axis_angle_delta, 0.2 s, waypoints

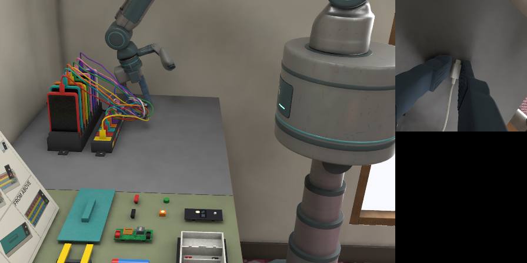R 561 -257 14, -33 -14 -94, -94 -9 34, 17. Base. Camera 444 1160 539, -4 -91 -40, -100 2 4

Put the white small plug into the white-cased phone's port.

position: 0.0 0.1 -0.2; rotation: -0.03 1.00 -0.01 0.2; gripper: 1.0
base: 0.0 0.0 0.0
